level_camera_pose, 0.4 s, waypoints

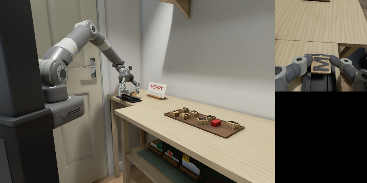R -33 236 1140, 42 67 -62, -82 -2 -57, 35, tips 0 -30 176, 30 100 175, 0 28 178, -30 100 175. Base. Camera 306, 0 20 98, 100 2 0
R492559535542567438418498443035t500500500i500500500m500500500r500500500 B500500500

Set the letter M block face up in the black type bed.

R492559535542567438418498443020t500510497m500484495
